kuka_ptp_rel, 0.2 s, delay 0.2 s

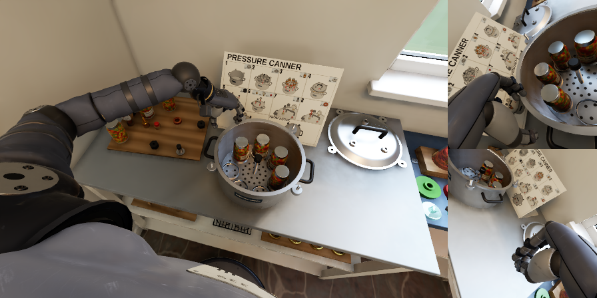R joints 8 63 3 112 87 -77 -29, 449 -351 283, -1 1 -100, 64 76 0, 0, tips 14 42 123, 23 49 125, 6 50 125, -10 42 60, -21 40 54. L joints 40 53 -50 102 67 -56 -8, 533 217 185, 0 0 -100, -71 71 0, 58, tips 15 -10 125, 23 -83 125, 6 -83 125, -10 -40 66, -22 -39 59. Torso joints 886. Base. Head 25 57. Camera 114 29 724, 50 23 -84, 43 -91 0

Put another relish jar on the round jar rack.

R: PTP_REL {A1 0.11, A2 -0.01, A3 -0.11, A4 0.03, A5 -0.05, A6 -0.01, A7 0.08}
R: GRIP(0.1)
L: PTP_REL {A1 -1.84, A2 2.72, A3 2.15, A4 -4.90, A5 0.06, A6 2.83, A7 2.92}
L: GRIP(58.2)
